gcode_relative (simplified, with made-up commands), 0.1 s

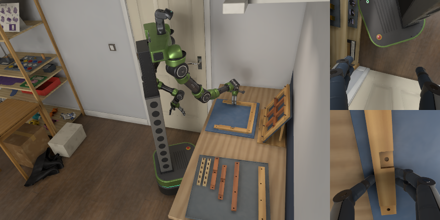R 617 56 818, 1 -3 -100, -51 -86 2, 38, tips 0 -28 146, 12 27 147, -12 27 147. L 90 216 684, 7 -3 -100, -92 39 -7, 126, tips 0 75 145, 12 -74 147, -12 -74 147. Base. Camera -122 -1704 2205, 4 80 -60, 98 -15 -13

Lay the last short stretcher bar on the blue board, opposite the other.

T1 G91 G1 X-3.5 Y-6.2 Z13.3 A0.0 B0.1 C-0.5 S43.8
T1 M100 (thumb) 0.0 -1.7 -0.8
T1 M100 (index) 0.0 0.9 -0.6
T1 M100 (middle) 0.0 1.0 -0.6
